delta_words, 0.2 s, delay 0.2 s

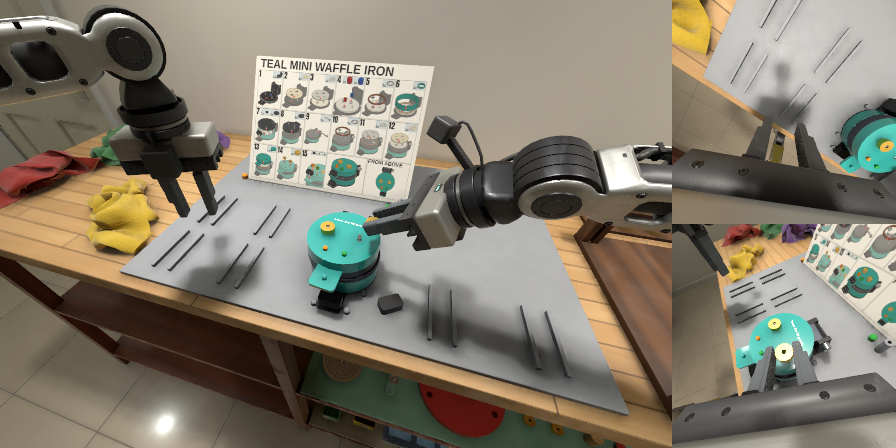R 62 263 298, -67 61 41, 52 0 85, 24. L -213 254 321, 0 100 0, 99 0 12, 32. Base. Head 1 42. Camera 404, 0 67 74, 100 0 0

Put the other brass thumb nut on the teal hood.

R left 6 down 5 away 3 tipaway 0 close 4 L right 0 B500500500
